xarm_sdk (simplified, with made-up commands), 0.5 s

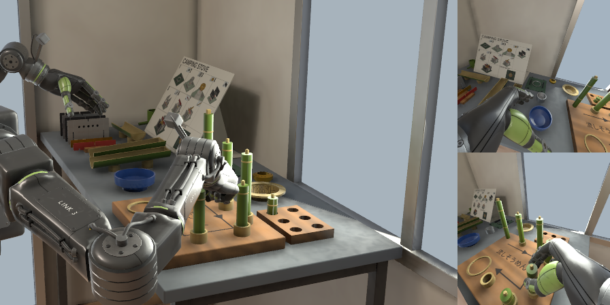R 424 -248 128, 6 64 -77, 100 0 8, 25, tips 14 24 125, 21 63 125, 4 64 125, -10 40 66, -21 39 59. L 449 249 217, 17 -68 -71, -97 -25 1, 96, tips 15 12 123, 21 -106 124, 4 -106 125, -13 -107 122, -28 -104 102. Base. Camera -388 -1268 582, 63 73 -27, 76 -65 2
right.set_servo_cartesian([424.4, -248.4, 128.0, 174.2, -39.6, 93.8])
right.set_gripper_position(218)
right.move_thumb(14.3, 23.9, 125.5)
right.move_index(20.7, 63.1, 124.8)
right.move_middle(4.4, 63.9, 124.6)
right.move_ring(-10.0, 40.2, 65.9)
right.move_little(-21.1, 39.5, 59.3)
left.set_servo_cartesian([448.6, 249.3, 216.9, 179.6, -44.7, -75.0])
left.set_gripper_position(850)
left.move_thumb(15.0, 12.0, 123.1)
left.move_index(21.1, -105.7, 124.2)
left.move_middle(4.0, -106.2, 125.3)
left.move_ring(-12.6, -106.9, 121.5)
left.move_little(-28.2, -104.4, 102.2)
base.move(0.0, 0.0, 0.0)

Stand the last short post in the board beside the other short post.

right.set_servo_cartesian([432.0, -249.0, 192.6, 174.8, -38.7, 94.8])
right.set_gripper_position(352)
right.move_thumb(14.9, 19.5, 124.6)
right.move_index(23.5, 73.2, 125.9)
right.move_middle(6.6, 74.3, 125.7)
right.move_ring(-10.1, 40.2, 65.6)
right.move_little(-21.5, 39.5, 59.2)
left.set_servo_cartesian([448.2, 249.5, 217.1, 179.5, -44.7, -74.9])
base.move(0.0, 0.2, 0.0)
